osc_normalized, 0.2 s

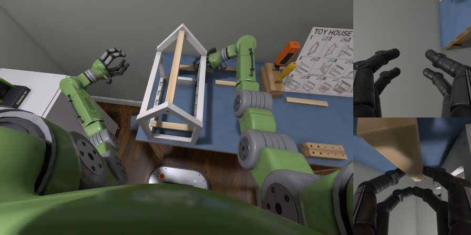R 708 -23 67, 14 77 -63, -98 17 0, 25, tips 18 -17 146, 18 24 147, -18 6 142, -18 -5 142. L 615 340 151, 76 -65 0, 0 0 -100, 40, tips 18 28 146, 18 -28 146, -18 -28 147, -18 28 147. Base. Camera 96 9 643, 43 6 -90, 13 -99 0

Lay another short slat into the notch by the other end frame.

[0.021, -0.005, 0.181, 0.040, 0.008, 0.000, 0.85, 0.000, 0.000, 0.000, 0.000, 0.005, 0.006, 0.000, 0.010, 0.012, 0.000, 0.000, 0.006, 0.000, 0.000, 0.000, 0.000, 0.000, 0.000, 0.36, 0.000, 0.000, 0.000, 0.000, 0.000, 0.000, 0.000, 0.000, 0.000, 0.000, 0.000, 0.000, 0.000, 0.000, 0.000]
